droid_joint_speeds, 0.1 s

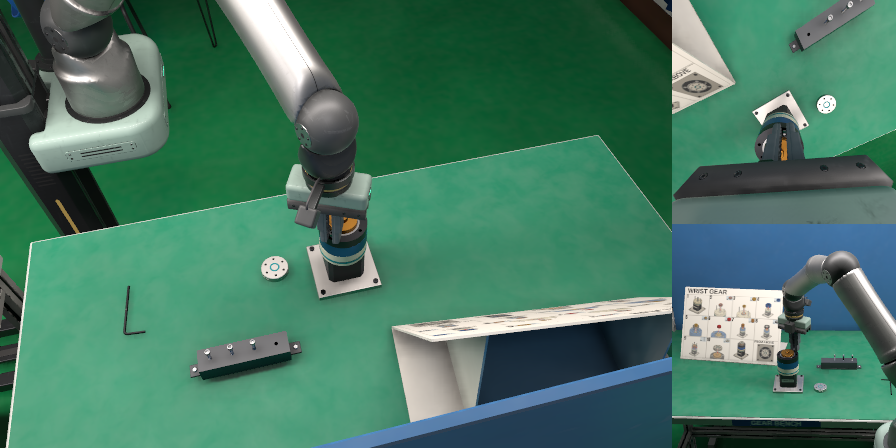R joints 39 40 -21 87 16 56 51, 389 -467 148, 0 0 -100, -91 42 0, 7. Torso joints 522. Camera 291 -962 827, 13 60 -79, 97 -23 -2

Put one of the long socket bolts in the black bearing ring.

[-0.33, 0.08, -0.50, 0.04, 0.39, 0.04, 1.72, 1.00, -0.001]
